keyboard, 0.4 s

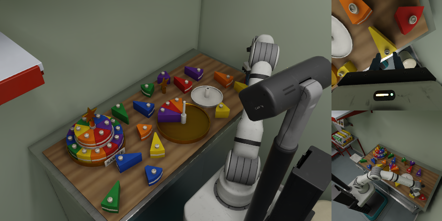R 448 937 1234, 0 100 0, 96 0 29, 35. Base. Camera 1941, 0 68 73, 100 0 0

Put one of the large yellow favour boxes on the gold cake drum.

> f25 e1 x6
